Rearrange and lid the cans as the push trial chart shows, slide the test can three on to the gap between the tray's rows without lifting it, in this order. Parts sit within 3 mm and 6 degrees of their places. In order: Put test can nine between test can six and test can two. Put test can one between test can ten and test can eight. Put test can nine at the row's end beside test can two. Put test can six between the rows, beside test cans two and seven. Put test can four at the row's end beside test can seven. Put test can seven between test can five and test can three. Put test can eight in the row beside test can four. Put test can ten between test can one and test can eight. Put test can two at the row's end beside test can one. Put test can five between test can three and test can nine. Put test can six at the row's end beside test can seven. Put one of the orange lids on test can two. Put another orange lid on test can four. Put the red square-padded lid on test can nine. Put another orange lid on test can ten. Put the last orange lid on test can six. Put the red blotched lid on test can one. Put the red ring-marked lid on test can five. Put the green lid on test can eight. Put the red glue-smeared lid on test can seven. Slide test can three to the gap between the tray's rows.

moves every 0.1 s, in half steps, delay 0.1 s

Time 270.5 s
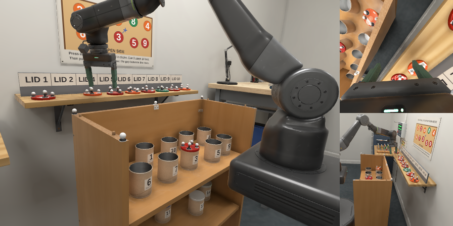C513 R432521452503598519401500516088e509437399

R438494568497516501500
R450500550
R466504531502502501500
R485502514
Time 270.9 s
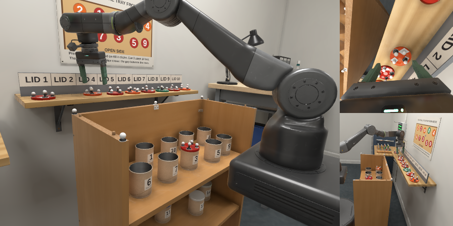C513 R419520466505599516404501528088e496458409

hold
hold
hold
R501514498
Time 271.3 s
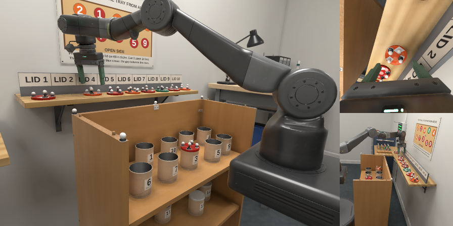C513 R417521468505598517404500528088e493463410

R501532498
R503544499
R503540499
R503530499
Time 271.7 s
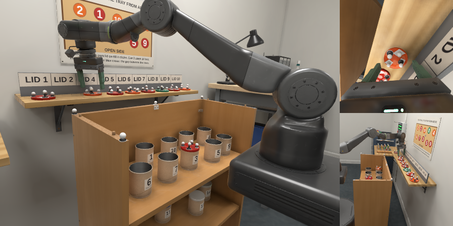C513 R417527468505598517404500528088e493463410

R503520499
R503510499
hold
R503498499
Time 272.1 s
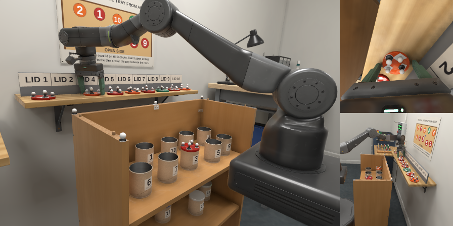C513 R417532468505598517404500528088e493464410

R503498499499500502479
hold
hold
hold
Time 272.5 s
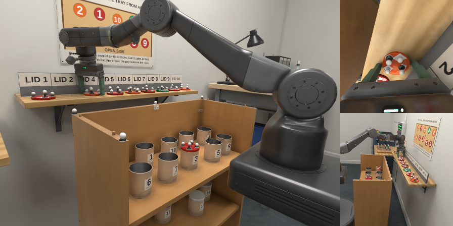C513 R417532467504599516404500528088e493463410

hold
hold
R504490500
R507474500
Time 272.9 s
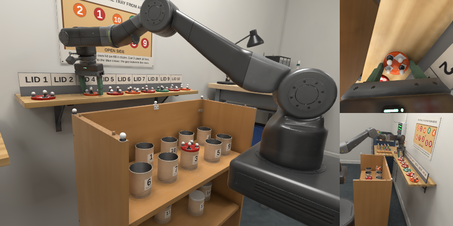C513 R417532467504599516404500528071e493463410

R516456500500500500495
R532440497
R551438495
R571444493
